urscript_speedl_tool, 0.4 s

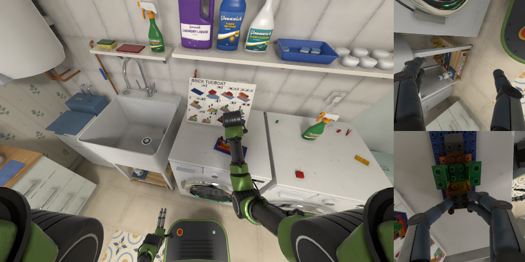R 183 665 464, -1 100 -5, -41 -5 -91, 25, tips 0 -20 144, 12 22 146, -12 22 146. L -220 1084 95, 0 69 72, 0 72 -69, 126, tips 0 75 145, 12 -74 147, -12 -74 147. Base. Head 0 52. Camera 1595, 0 78 62, 100 0 0

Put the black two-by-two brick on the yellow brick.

speedl(in_tool([0.000, -0.001, 0.017, 0.00, 0.00, 0.02]), a=5) # right
rq_move(234) # right
set_thumb([0.000, 0.000, 0.000]) # right
set_index([0.000, -0.001, -0.003]) # right
set_middle([0.000, 0.000, 0.000]) # right
speedl(in_tool([0.000, 0.000, 0.000, 0.00, 0.00, 0.00]), a=5) # left
rq_move(0) # left
set_thumb([0.000, 0.000, 0.000]) # left
set_index([0.000, 0.000, 0.000]) # left
set_middle([0.000, 0.000, 0.000]) # left
set_base([0.000, 0.000, 0.000])
set_head([0.00, 0.00])
